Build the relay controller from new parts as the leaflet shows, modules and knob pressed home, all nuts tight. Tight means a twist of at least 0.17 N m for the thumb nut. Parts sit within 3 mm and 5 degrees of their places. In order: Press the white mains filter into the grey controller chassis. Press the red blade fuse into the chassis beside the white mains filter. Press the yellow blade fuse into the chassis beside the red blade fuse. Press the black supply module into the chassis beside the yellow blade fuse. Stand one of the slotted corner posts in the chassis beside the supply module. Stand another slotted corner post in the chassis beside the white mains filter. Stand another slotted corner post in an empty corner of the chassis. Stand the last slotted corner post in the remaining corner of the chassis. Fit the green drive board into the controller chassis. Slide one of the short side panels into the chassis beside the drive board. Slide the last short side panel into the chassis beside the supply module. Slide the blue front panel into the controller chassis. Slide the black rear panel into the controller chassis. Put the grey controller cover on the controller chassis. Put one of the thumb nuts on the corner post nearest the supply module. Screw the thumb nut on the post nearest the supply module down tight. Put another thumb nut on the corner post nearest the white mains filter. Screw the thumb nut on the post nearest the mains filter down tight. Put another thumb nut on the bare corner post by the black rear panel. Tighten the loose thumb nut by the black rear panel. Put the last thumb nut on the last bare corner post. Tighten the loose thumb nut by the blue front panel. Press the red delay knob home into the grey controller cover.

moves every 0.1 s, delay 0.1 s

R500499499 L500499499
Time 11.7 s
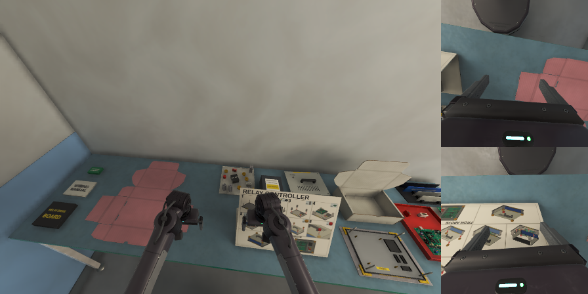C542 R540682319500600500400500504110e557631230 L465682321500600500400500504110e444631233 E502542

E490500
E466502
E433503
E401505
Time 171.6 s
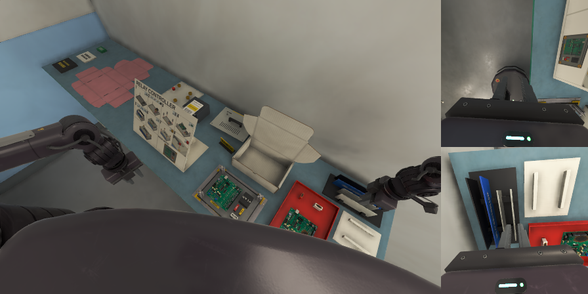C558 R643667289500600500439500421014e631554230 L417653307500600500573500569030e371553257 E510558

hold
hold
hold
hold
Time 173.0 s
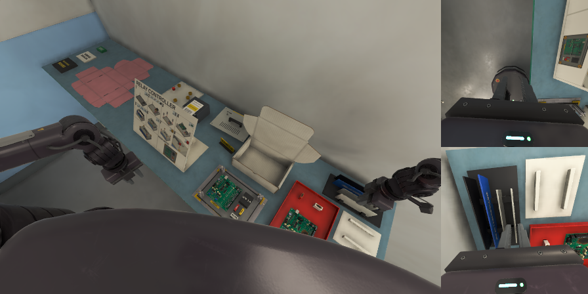C558 R642669289500600500439500421014e631555232 L417653307500600500573500569030e371553257 E510558

R499519499
R500516499
R500510499
R499505499
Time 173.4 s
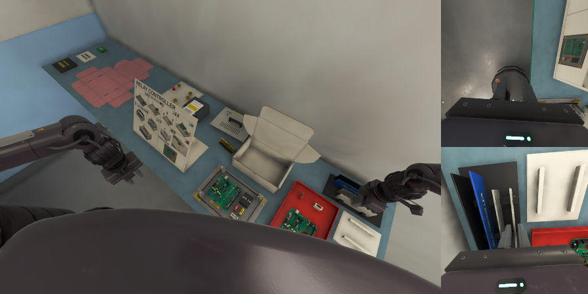C558 R642677289500600500439500421014e631557235 L417653307500600500573500569030e371553257 E510558

hold
hold
R500498500501500500486
hold
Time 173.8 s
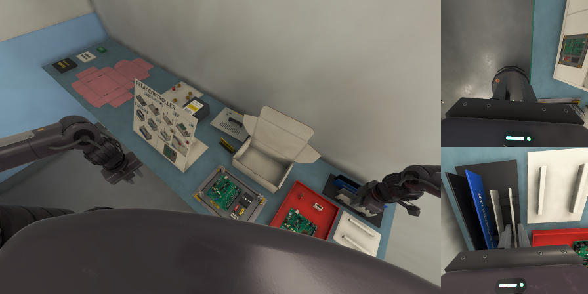C558 R642678289500600500439500421014e631557235 L417653307500600500573500569030e371553257 E510558

hold
hold
hold
hold
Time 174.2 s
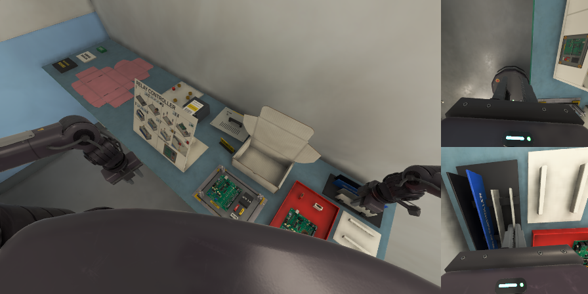C558 R642677289500600501439500421002e631557235 L417653307500600500573500569030e371553257 E510558

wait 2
R499496499
R499492499
R500484499
R499476499500499500500
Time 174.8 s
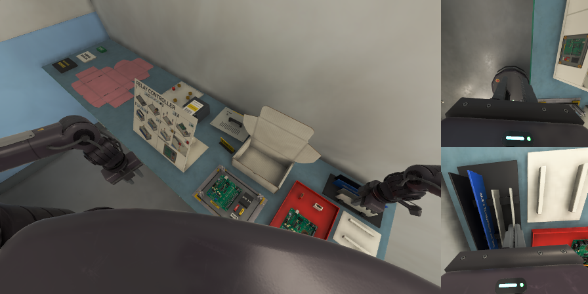C558 R642675289500600500439500421001e631556233 L417653307500600500573500569030e371553257 E510558

R495465500500496500500
R487457501500492500500
R470460503500488500500
R454470505500485501500
